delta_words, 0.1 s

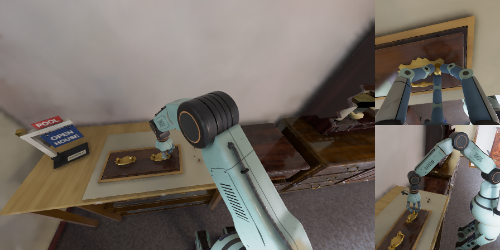R -127 662 400, 0 100 0, 83 0 -56, 14, tips 0 -15 146, 13 8 147, -13 7 146. Base. Camera 724, 0 72 69, 100 0 0

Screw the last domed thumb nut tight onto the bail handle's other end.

R up 2 ccw 23 open 5t500497500i503501500m497502500 B500500500
